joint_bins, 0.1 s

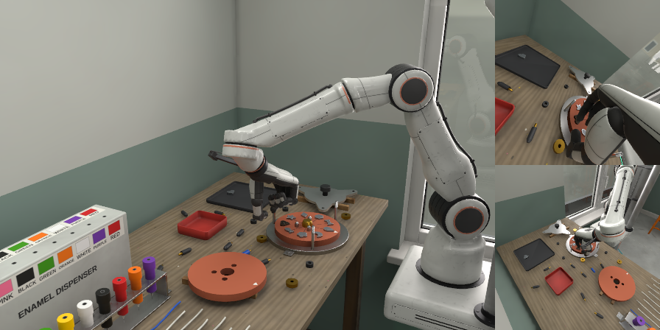R joints -30 21 94 -67 114 99, 534 134 70, 0 -5 -100, -17 -98 5, 9, tips 24 44 154, 25 88 156, 9 61 104, -14 57 93, -30 56 84. Torso joints 353. Base. Camera -32 1217 648, 48 -81 -33, -86 -50 -1

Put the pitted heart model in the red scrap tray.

131 128 129 129 129 130 20 128 128 128 128 128 128 128 128 128 128 128 128 128 128 128 128 128 128 128
